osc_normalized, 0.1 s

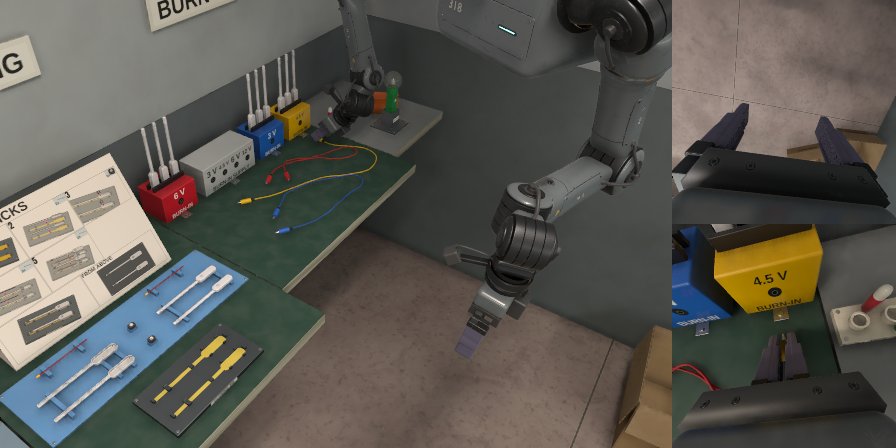R 75 -637 821, 31 -61 -73, -90 -44 -1, 11. L 261 298 987, 9 -13 -99, -89 -46 -2, 94. Base. Camera 778 721 1719, -38 -67 -63, -88 48 2

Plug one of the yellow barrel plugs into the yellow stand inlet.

[0.000, 0.000, 0.000, 0.000, 0.000, 0.000, 0.45, 0.000, 0.000, 0.000, 0.000, 0.000, 0.000, -1.00, 0.000, 0.000, 0.000]
